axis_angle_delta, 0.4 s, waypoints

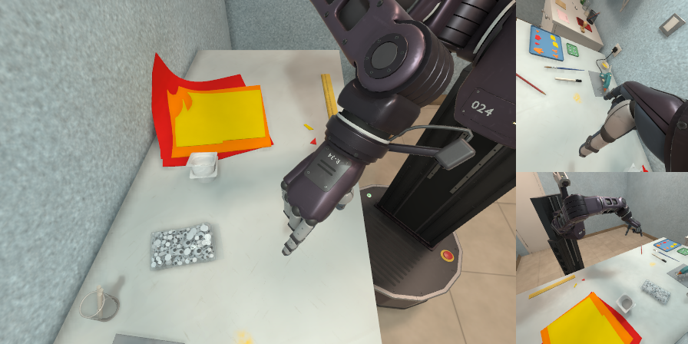R 545 -59 252, 0 0 -100, 100 0 0, 60, tips 13 -10 103, 13 88 104, 5 36 64, -9 33 58, -18 32 52. Camera 677 17 564, -33 -50 -80, -78 62 -6

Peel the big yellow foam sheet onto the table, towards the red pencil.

position: -2.6 -5.4 -2.4; rotation: 0.18 -0.10 -0.98 6.6; gripper: 4.2; thumb: 0.0 1.3 0.1; index: 0.0 -1.3 0.1; middle: 0.0 0.0 -0.1; ring: 0.0 0.1 -0.3; little: 0.0 0.1 -0.2
